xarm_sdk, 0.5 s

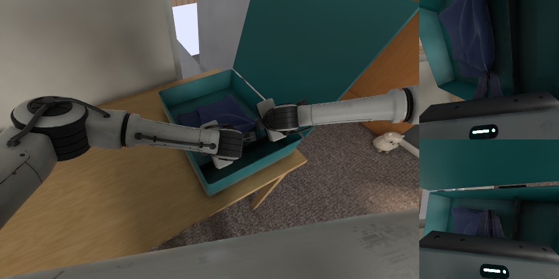R 564 -275 809, 62 -12 -78, -77 -27 -57, 6. L 487 -52 807, 56 12 -82, -78 -26 -57, 7. Base. Head -9 54. Camera 142 -11 1328, 57 -9 -81, -15 -99 0
right.set_servo_cartesian([564.2, -275.5, 808.6, -143.5, -15.0, -81.9])
right.set_gripper_position(41)
left.set_servo_cartesian([487.2, -51.6, 807.1, -145.0, -3.3, -73.7])
left.set_gripper_position(47)
base.move(0.0, 0.0, 0.0)
head.move(-8.5, 54.5)

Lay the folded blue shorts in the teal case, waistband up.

right.set_servo_cartesian([564.3, -275.6, 809.0, -143.5, -15.0, -82.0])
right.set_gripper_position(27)
left.set_servo_cartesian([487.6, -52.5, 806.0, -145.1, -3.3, -73.7])
left.set_gripper_position(31)
